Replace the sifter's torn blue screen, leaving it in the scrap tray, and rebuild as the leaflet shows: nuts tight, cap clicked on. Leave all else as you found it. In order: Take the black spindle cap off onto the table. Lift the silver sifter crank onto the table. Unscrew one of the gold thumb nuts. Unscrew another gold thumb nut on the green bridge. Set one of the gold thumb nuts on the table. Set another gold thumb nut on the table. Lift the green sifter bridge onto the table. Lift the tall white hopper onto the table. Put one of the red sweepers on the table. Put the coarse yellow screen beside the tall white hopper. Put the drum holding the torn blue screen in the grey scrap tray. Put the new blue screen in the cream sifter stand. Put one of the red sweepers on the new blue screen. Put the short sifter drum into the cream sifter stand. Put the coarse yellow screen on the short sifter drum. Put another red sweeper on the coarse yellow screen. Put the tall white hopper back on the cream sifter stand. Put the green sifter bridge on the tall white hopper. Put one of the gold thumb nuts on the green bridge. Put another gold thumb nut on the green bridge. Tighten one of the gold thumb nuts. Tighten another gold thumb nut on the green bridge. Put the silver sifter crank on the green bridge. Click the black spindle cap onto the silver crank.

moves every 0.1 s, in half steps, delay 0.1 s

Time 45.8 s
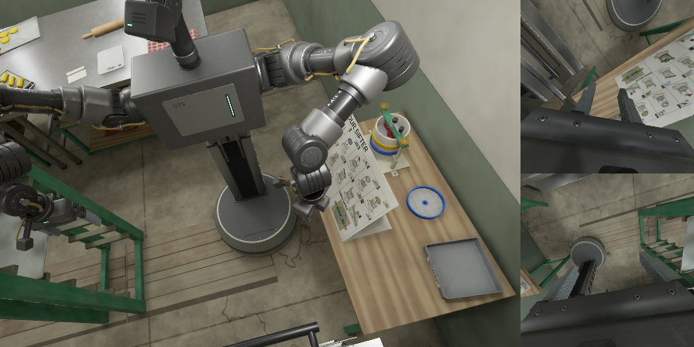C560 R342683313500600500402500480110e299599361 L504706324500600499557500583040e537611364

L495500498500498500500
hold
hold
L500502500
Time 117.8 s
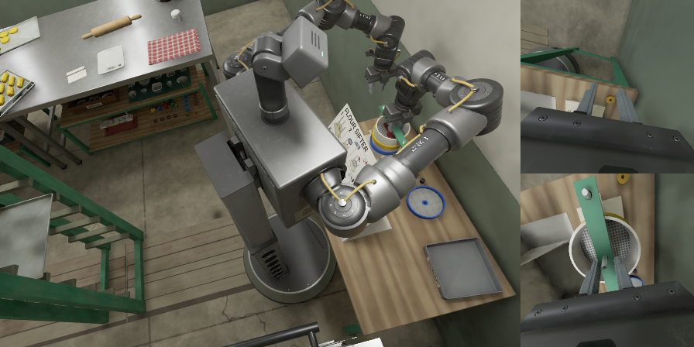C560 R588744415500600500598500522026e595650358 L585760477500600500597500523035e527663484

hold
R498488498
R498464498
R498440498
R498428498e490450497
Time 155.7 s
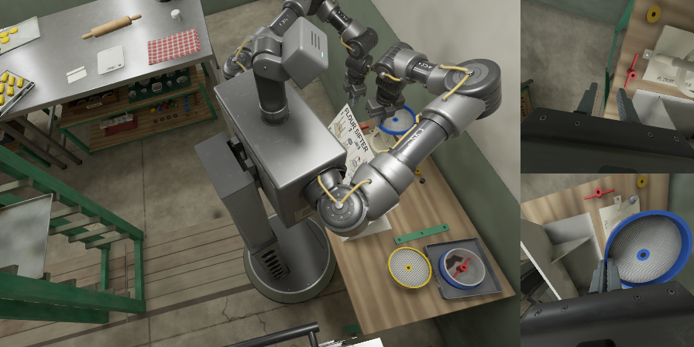C560 R571734415500600500598499522004e590638361 L558760465500600500522500402035e516655495

R496584498
R496596498
R498600498e499574518
R498600498e499574514
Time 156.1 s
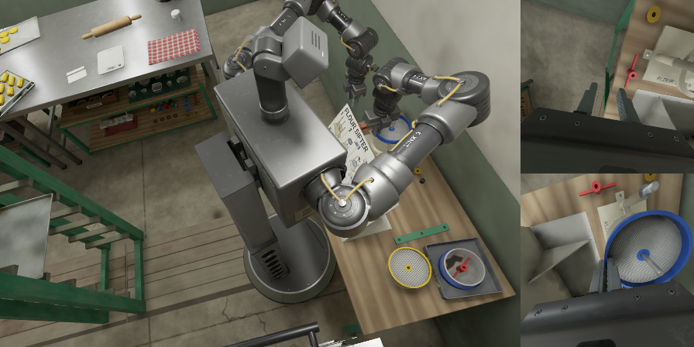C560 R571750415500600500598500522004e591649364 L558760465500600500522500402035e516655495

R496588498e495564514
R496572498
R498546498
R498526496
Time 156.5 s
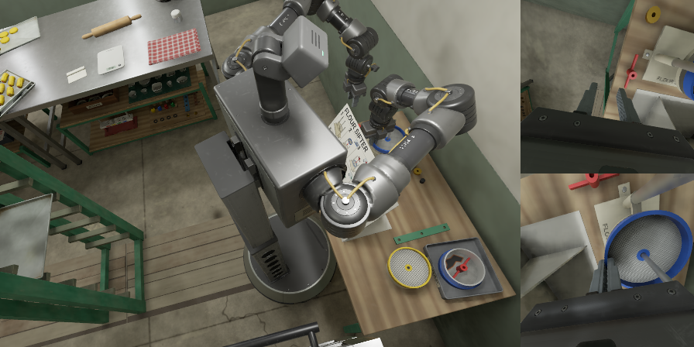C560 R571766415500600500598500522004e590661367 L558760465500600500522500402035e516655495

hold
hold
hold
R496502498500500500518
hold
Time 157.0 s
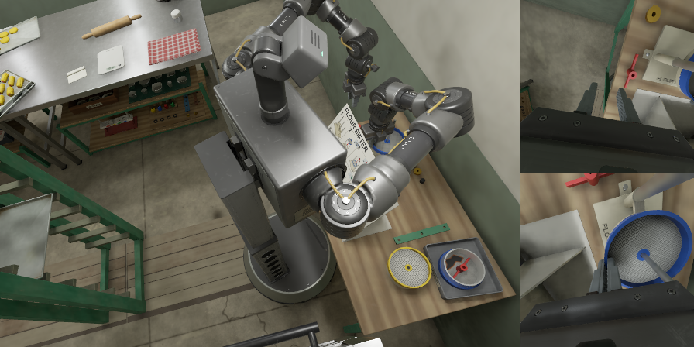C560 R571768415500600500597500522004e590664367 L558760465500600500522500402035e516655495

hold
R498500498
hold
hold
R498488498
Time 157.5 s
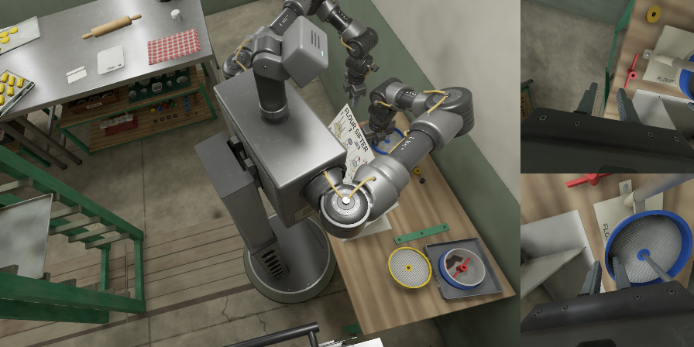C560 R571768415500600500597500522022e590664367 L558760465500600500522500402035e516655495

R498462498
R498430498
R498404496
R501392488500504500500e510422475
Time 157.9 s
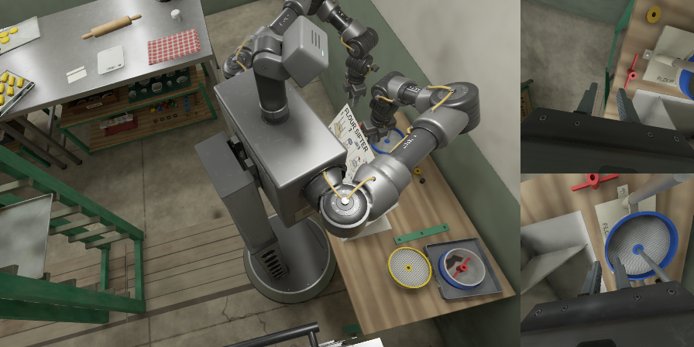C560 R571759415500600500598500522022e591659366 L558760465500600500522500402035e516655495

R510390473500508500500e515422463
R524404450500514500500e526428442
R536428427498518502500
R547454406498520502500
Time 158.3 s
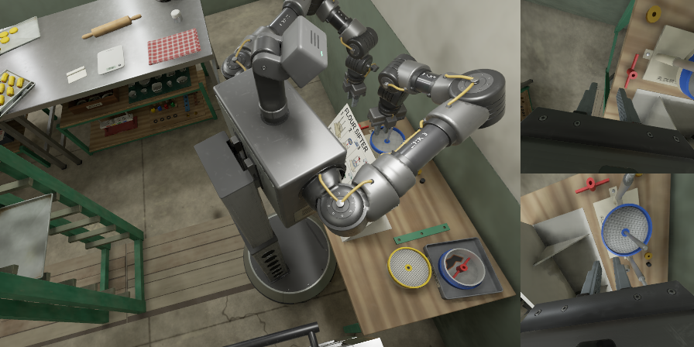C560 R574739408501600501599499516022e594643358 L558760466500600500522500402035e516655495

R552478396498522502500
R554498393500524500500
R554510393500528500500e540508397
R552518394498528500500
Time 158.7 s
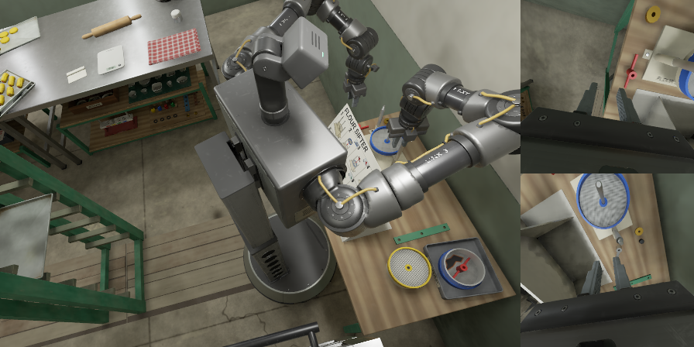C560 R585735389500600501600500500022e603639339 L558760465500600500522500402035e515655495

R552524396498530500500
R552530398500530500500
R552536396500532500500
R552538398500532500500e512532403
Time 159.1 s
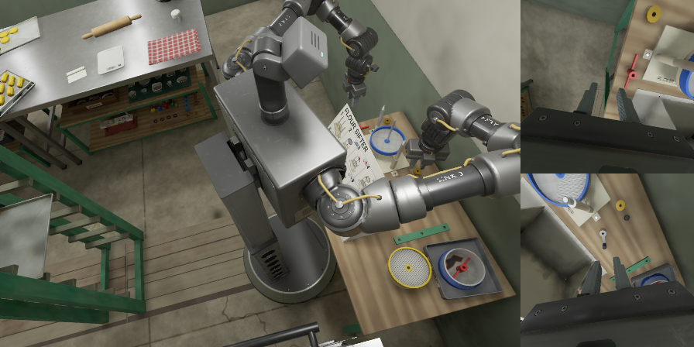C560 R596739369500600501598500480022e609642317 L558760465500600500522500402035e515655495

R550540398498532500500e507528405
R551542402500532498500e501532410
R549546402500530498500e497540410
R549548402500530500500e492538418
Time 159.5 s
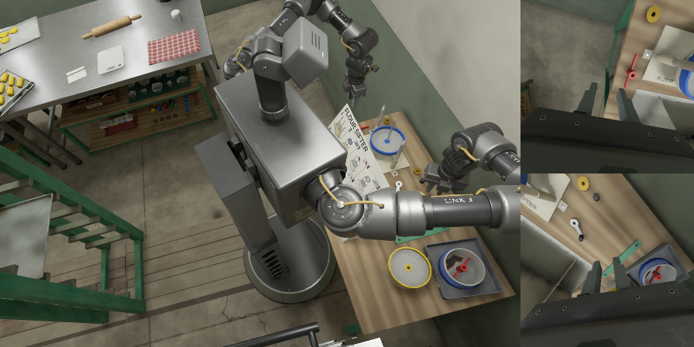C560 R607747349500600501591500459022e611648297 L558760465500600500522500402035e516655495

R551548402498530500500
R549550402500528500500
R549550404500526498500
R547554406500524498500e483550435
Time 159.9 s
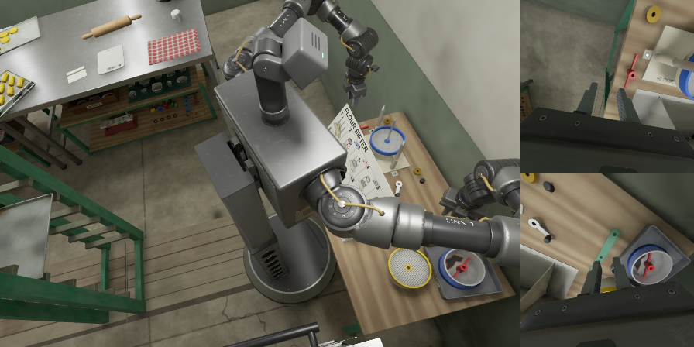C560 R617757330499600500582501442022e608655279 L558760465500600500522500402035e515655495

R547556406500522498500
R547556406500520500500
R545556412500518500500
R538550425500514498500
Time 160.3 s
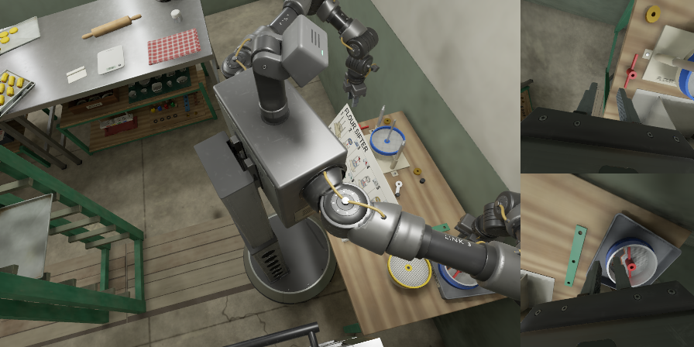C560 R627768311499600501572501431022e603663265 L558760465500600500522500402035e516655495

R528542444500508498500e495536492
R517528465e500528502
Re505520510
hold
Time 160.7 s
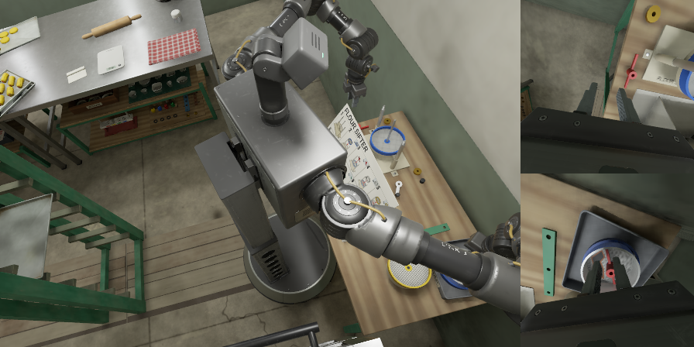C560 R632775301500600501569501427022e601669260 L558760465500600500522500402035e516655495

R496500500
hold
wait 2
R496500502500502500500
hold
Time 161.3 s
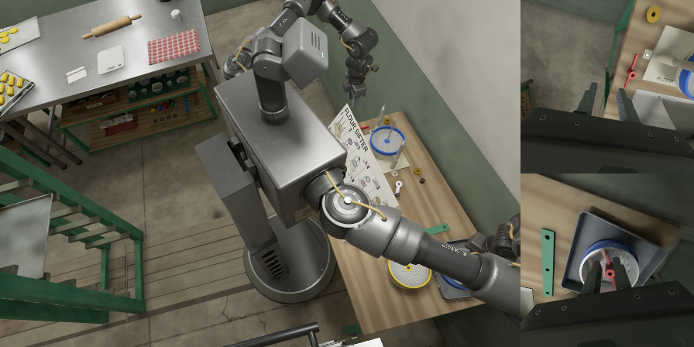C560 R632775301500600501569500427022e600669260 L558760465500600500522500402035e516655495

hold
R498500502
hold
hold
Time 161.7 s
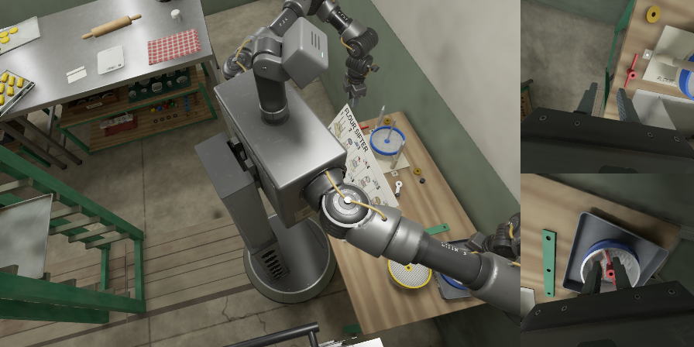C560 R632775302500600501568500427022e600669260 L558760465500600500522500402035e516655495

R496522498
R496542498500502500500
R496552498
R498546500
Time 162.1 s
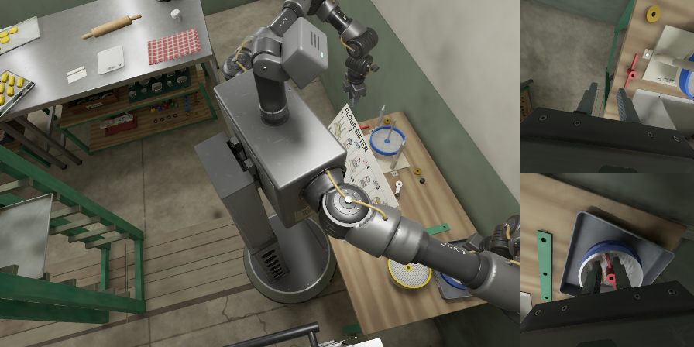C560 R632780301499600500567501426022e601672261 L558760465500600500522500402035e516655495

R496534500
R496520500
R496508498
hold
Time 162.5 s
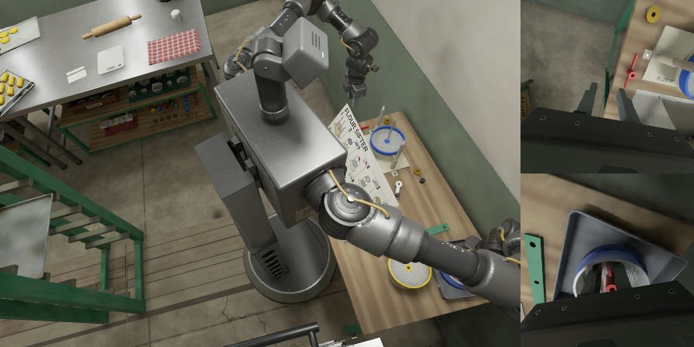C560 R632786302500600500567501426022e601676263 L558760465500600500522500402035e516655495

hold
R498502500500500498478
hold
R496500500
hold
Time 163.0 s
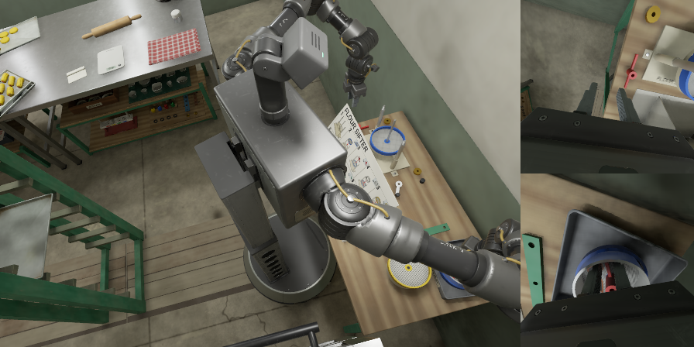C560 R632787301500600500567500426015e601676263 L558760465500600500522500402035e516655495

hold
hold
R498496500
R498474500
R496450500
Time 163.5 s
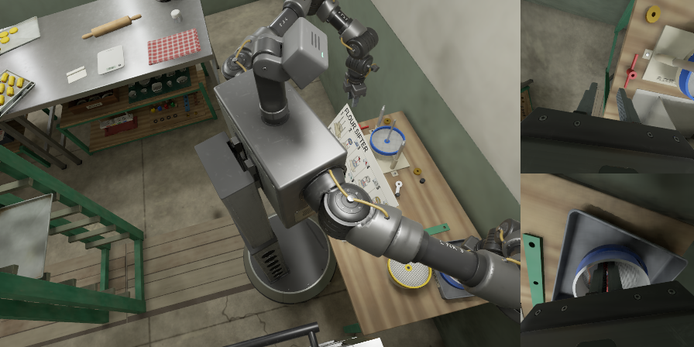C560 R632786301500600500567500426005e601676263 L558760465500600500522500402035e516655495

R496434498e506464502
R494432502
R488440523498498502500
R480452550498496502500
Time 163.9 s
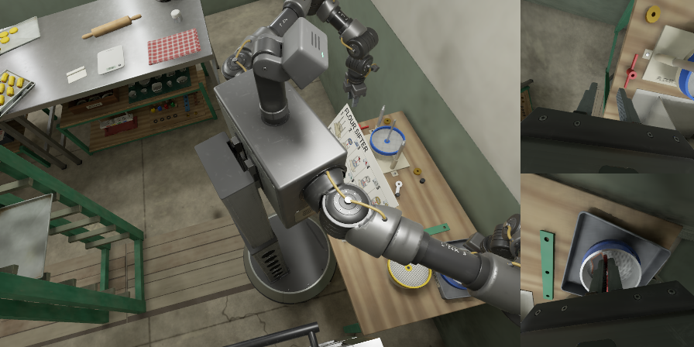C560 R632775302501600501567500426005e600669260 L558760465500600500522500402035e516655495

R472458578498492500500
R465456595500490500500
R460452605500488500500e536480577
R458454606500486500500e535476586
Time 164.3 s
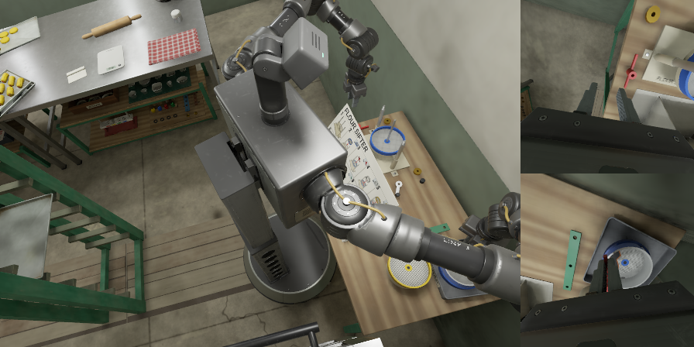C560 R628766315500600500571500429005e603665265 L558760465500600500522500402035e516655495

R458456608500484500500e533476594
R460456607500484502500e530480596
R460456605500482502500e524476604
R460458607500482500500
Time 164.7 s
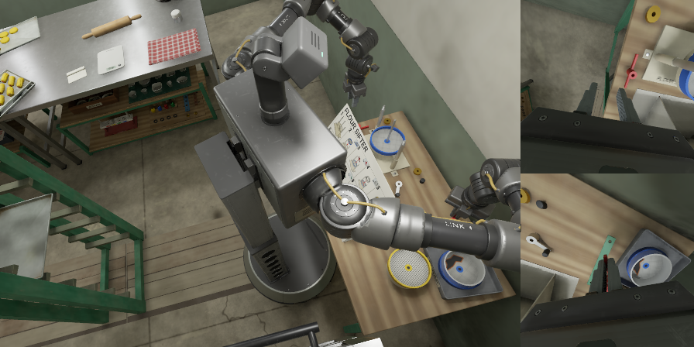C560 R620757336500600500577500437005e609660281 L558760465500600500522500402035e516655495

R458458608500480500500
R458458610500480500500e509468614
R458458608500478500500e499454620
R460460607500478500500e493456617
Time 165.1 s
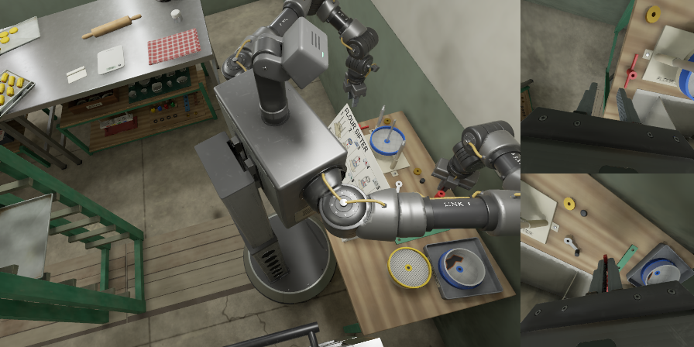C560 R613748357500600500585500447005e612655300 L558760465500600500522500402035e516655495

R458460608500480500500
R458460606500480500500
R458462606500480500500e474476610
R458464608502480500500e463464615
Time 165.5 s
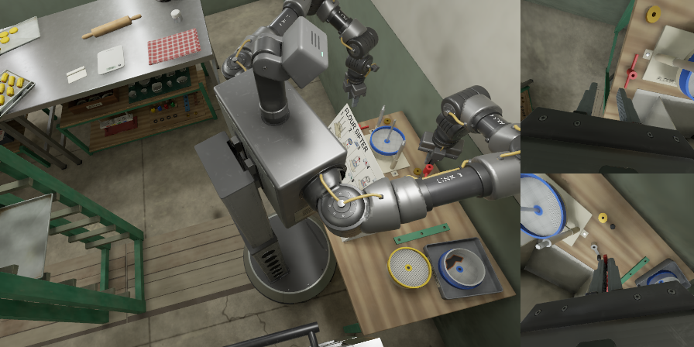C560 R606740378500600500592500460005e610647321 L558760465500600500522500402035e516655495

R458466608502482500500e457464612
R458466610500484500500e452478610
R459468612500484500500e448488608
R458472610500486500500e442496607
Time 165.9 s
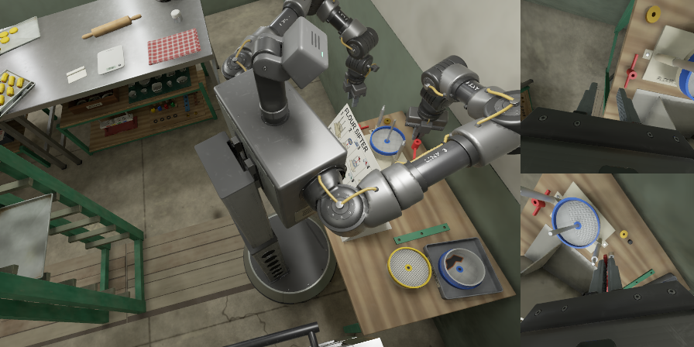C560 R598733399500600500596500472005e602640342 L558760465500600500522500402035e516655495

R460478605502488500500e438502603
R461488595502492500500e435508597
R470502573502494498500
R480514548502496498500
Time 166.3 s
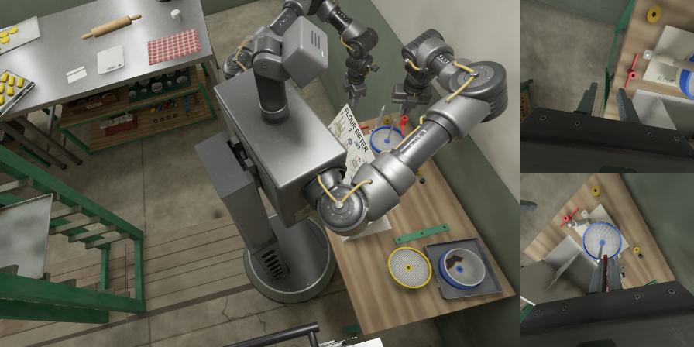C560 R591729421499600500598501480005e590638361 L558760465500600500522500402035e516655495

R490518523
R496516506
R498510496500500500500
hold
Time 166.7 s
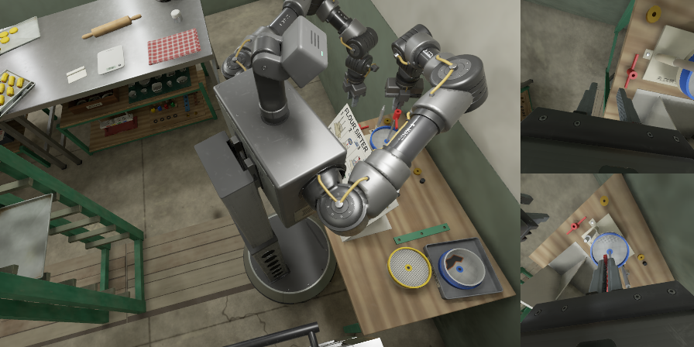C560 R588731428500600500598500482005e586641367 L558760465500600500522500402035e516655495

hold
hold
hold
hold
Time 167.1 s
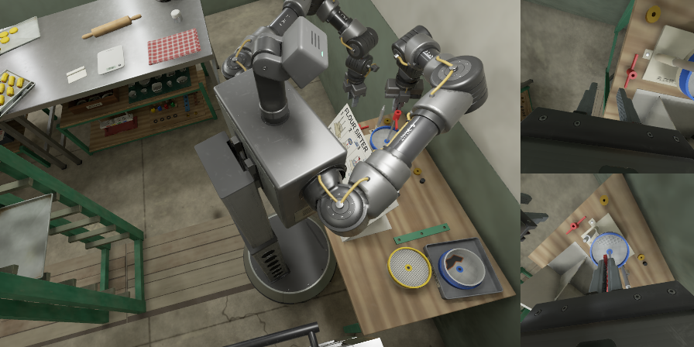C560 R588731427500600500598500482005e586641367 L558760465500600500522500402035e516655495

R498502494
hold
R496502494
hold
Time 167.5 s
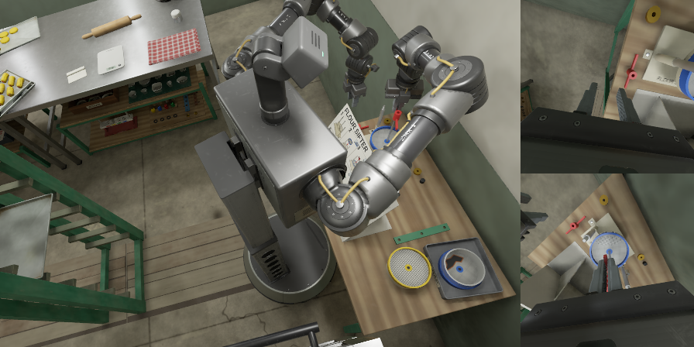C560 R588732427500600500598500482005e586641367 L558760465500600500522500402035e516655495

hold
hold
R496504498
R496508498
R496512498
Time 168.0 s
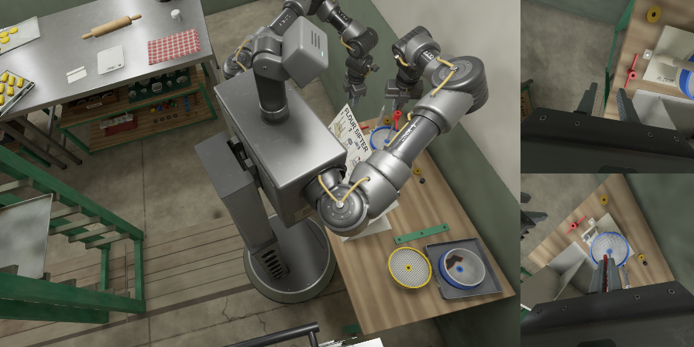C560 R588732427500600500598500482005e586641367 L558760465500600500522500402035e516655495

R498518498
R498538496
R498560496
R498582496
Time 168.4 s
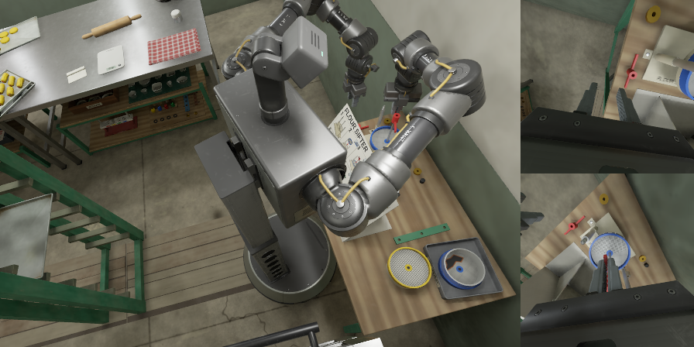C560 R588737427500600500598500482005e586644368 L558760465500600500522500402035e516655495

R498592498
R496598498
R496596496
R496584496e485564515
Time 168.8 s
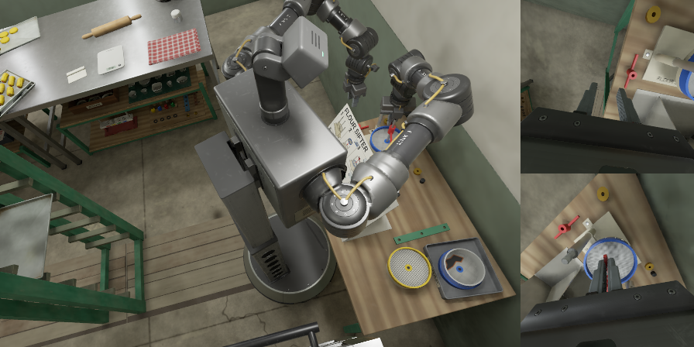C560 R588755427500600500598500482005e587656370 L558760465500600500522500402035e516655495

R498568496e485552515
R498542496e489536513
R496522496e491522509
hold
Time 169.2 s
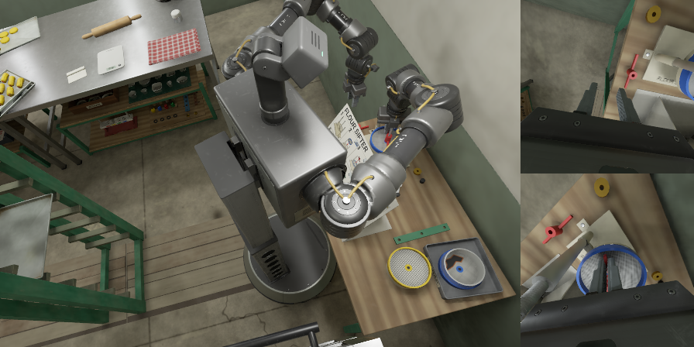C560 R588767427500600500598500482005e585666372 L558760465500600500522500402035e516655495

hold
hold
R498502496500500500514
hold
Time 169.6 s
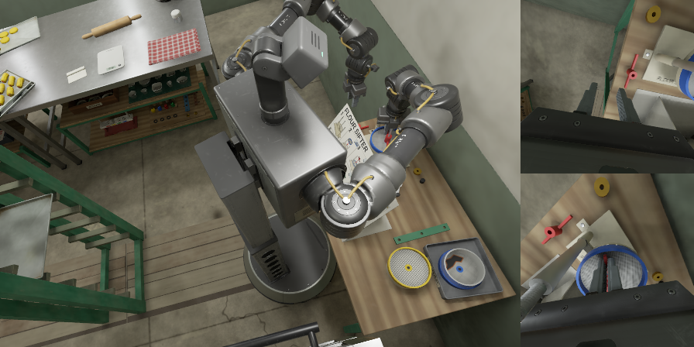C560 R588767427500600500598500482005e585666372 L558760465500600500522500402035e516655495

hold
hold
R498486498
R498462498
R498428498
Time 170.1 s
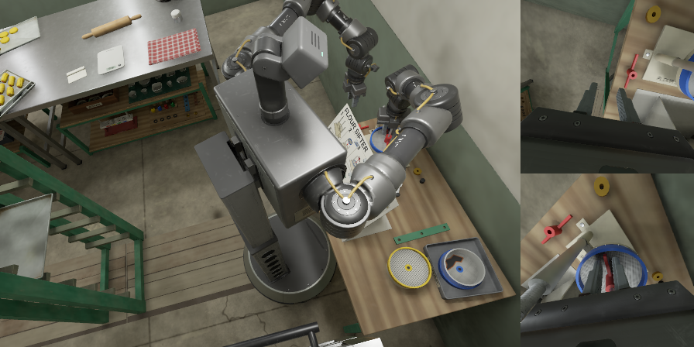C560 R588767427500600500598500482019e585666372 L558760465500600500522500402035e515655495

R496402496
R496386496
R496384496e494424494
R496396496e490428495
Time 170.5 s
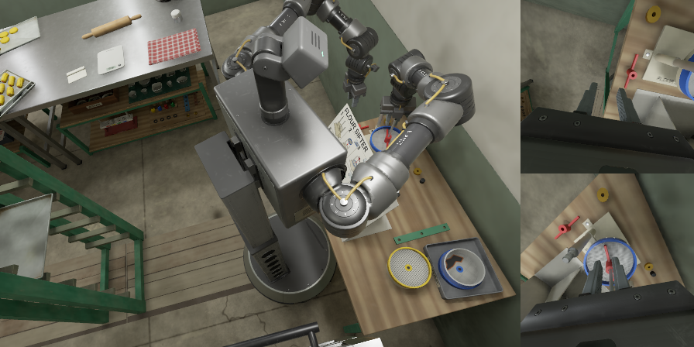C560 R588749427500600500598500482019e587654369 L558760465500600500522500402035e516655495

R498416496e490448497
R501442482e501466488
R511466457498502500500
R520488428500506500500
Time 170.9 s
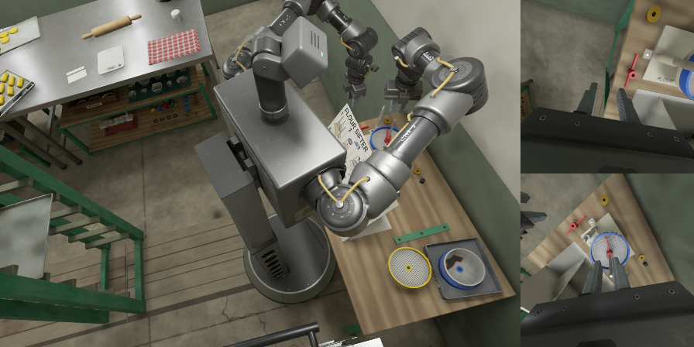C560 R588731426500600500598500482019e587641366 L558760465500600500522500402035e516655495

R530504401500508500500
R535514387500510502500
R535520381498512502500e555510405
R533524383498512500500e549512404
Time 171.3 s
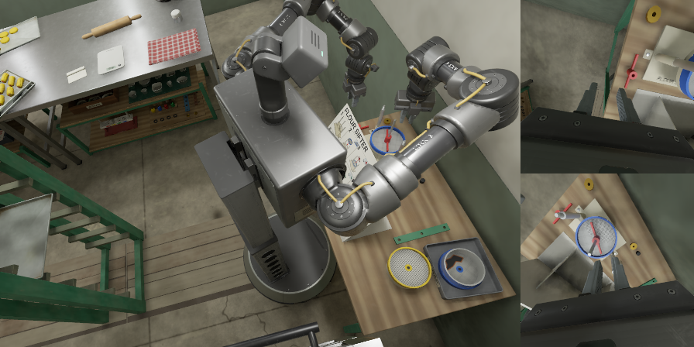C560 R594731410500600501597500477019e597639351 L558760465500600500522500402035e515655495

R533528387500514500500e543516404
R533530387500516500500e539524403
R533532387500516500500e531524405
R535532385498516500500e525524406
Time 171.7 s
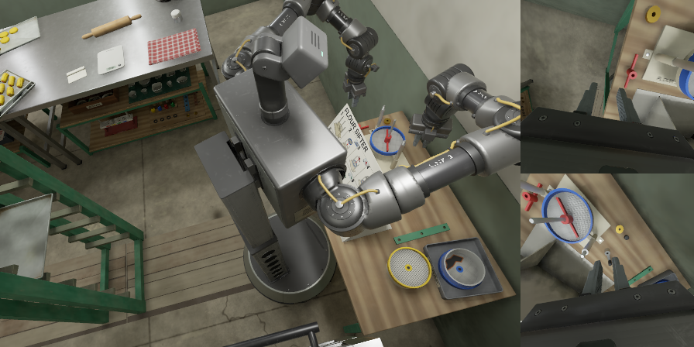C560 R601736388500600501595500468019e606641330 L558760465500600500522500402035e516655495

R535532385498518500500e519524406
R533532387500520500500e513526407
R531534389500520500500
R533536389500518500500
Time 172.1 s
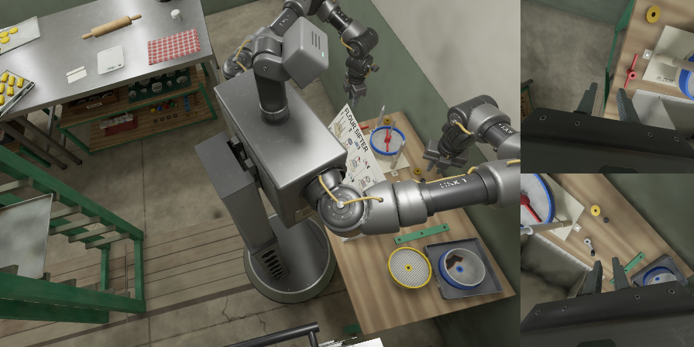C560 R609742365500600500590500457019e610645309 L558760465500600500522500402035e515655495

R535536387500518500500
R535536385498518500500
R533536387498518500500e488522419
R533536389500518500500
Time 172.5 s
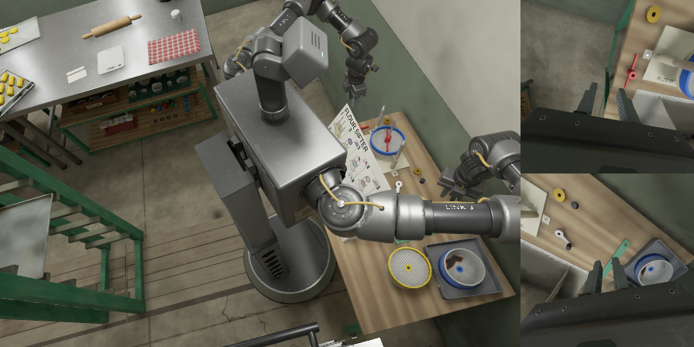C560 R616749343500600500584501446019e610650288 L558760465500600500522500402035e515655495

R534536391500518498500e480536417
R534538391500516498500e476548420
R533540389500516500500e474542430
R533540389500514500500e476528444
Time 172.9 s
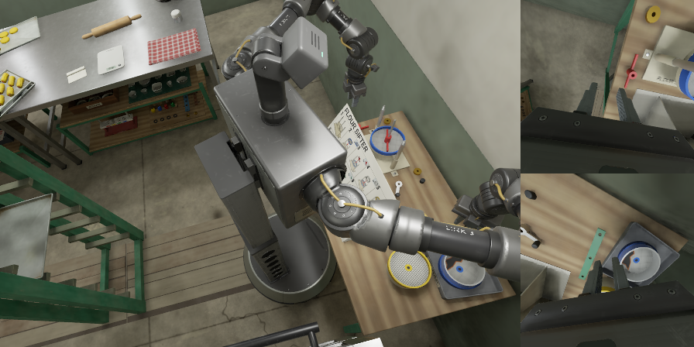C560 R623756322500600500577500436019e605657270 L558760465500600500522500402035e515655495

R533538389500514498500e476528450 Le510504493
R532540391498512498500e477536458
R532540395500510498500
R527538410500508500500
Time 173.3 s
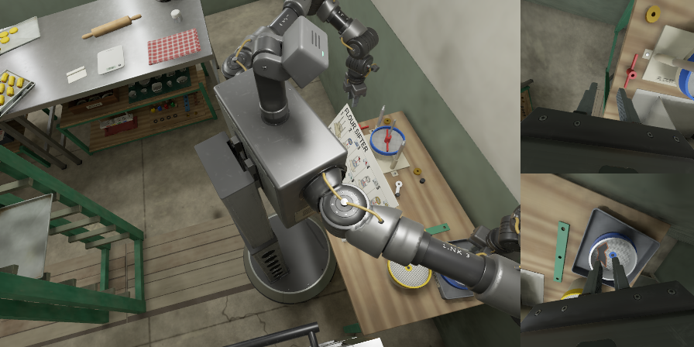C560 R630764300500600500571500429019e598662256 L558760465500600500522500402035e516655495

R521530430
R511522457
R505510482
hold
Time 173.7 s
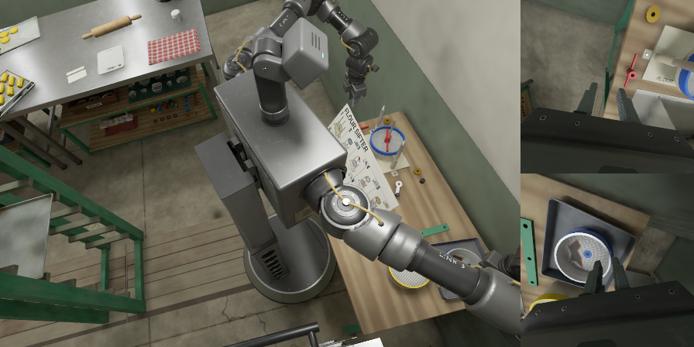C560 R635770285499600500568501427019e595666251 L558760465500600500522500402035e515655495

hold
hold
hold
hold
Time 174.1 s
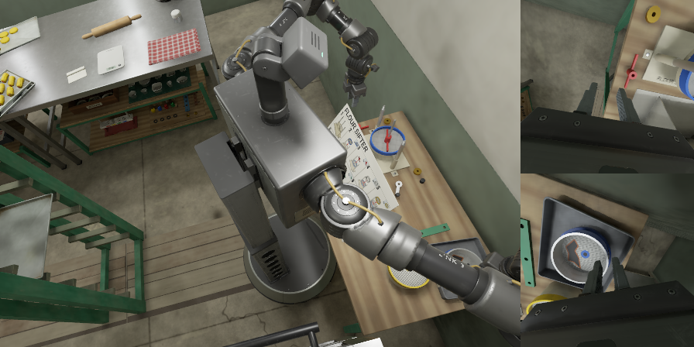C560 R636770285500600500568500427019e595667250 L558760465500600500522500402035e515655495

hold
R496498502
hold
R496500502
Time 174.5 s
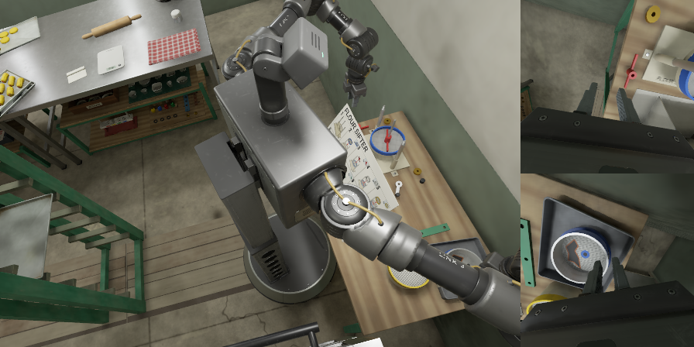C560 R636770285500600500568500427019e595666250 L558760465500600500522500402035e515655495

hold
hold
R496520500
R496540500
R496552500
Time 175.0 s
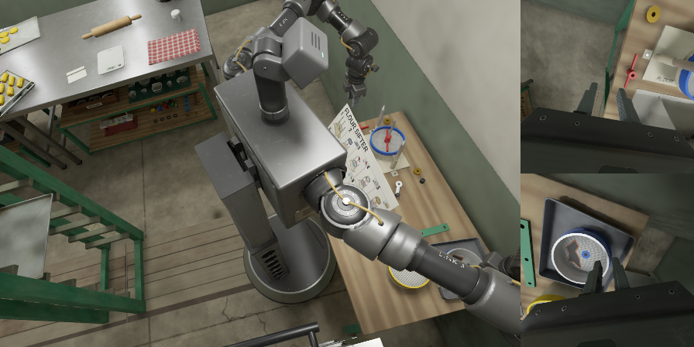C560 R635771285500600500568500427019e595667251 L558760465500600500522500402035e515655495

R498548500500502498500
R496534500
R496518500
R496508500
